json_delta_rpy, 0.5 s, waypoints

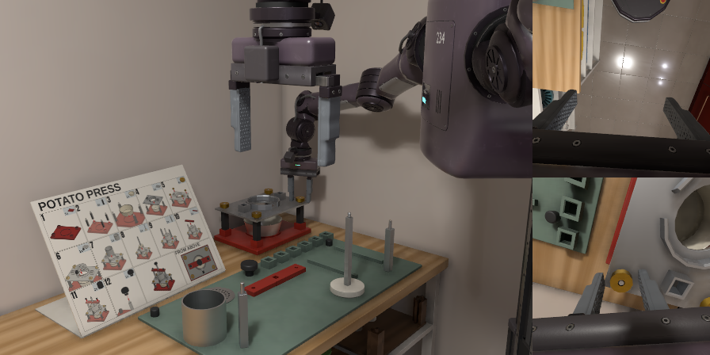R 324 -714 118, 0 -1 -100, 95 -31 0, 42. L 377 277 483, 0 0 -100, -78 62 0, 110. Base. Camera 377 899 615, 3 -97 -26, -100 -3 -1

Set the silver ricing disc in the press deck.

{"right": {"position": {"x": 3.7, "y": 20.4, "z": 26.1}, "rotation": {"roll": 0.0, "pitch": 0.0, "yaw": 3.5}, "grip": 0.35}, "left": {"position": {"x": -0.3, "y": 0.1, "z": 0.1}}}
